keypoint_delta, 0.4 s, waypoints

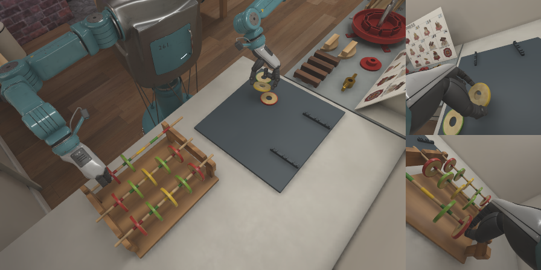R -320 638 292, 0 100 -1, 72 0 -70, 0, tips 16 36 125, 17 54 126, 6 45 67. L 176 666 663, -16 95 -27, -95 -7 31, 40, tips 15 -8 125, 15 -83 125, 7 -44 67. Base. Camera 742, -6 83 56, 100 7 0

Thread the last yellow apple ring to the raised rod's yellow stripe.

R500500500497500503503500497t500507498i501494498m500500500 L418503476471463449436463443t500495500i501505500m500500500 B500500500
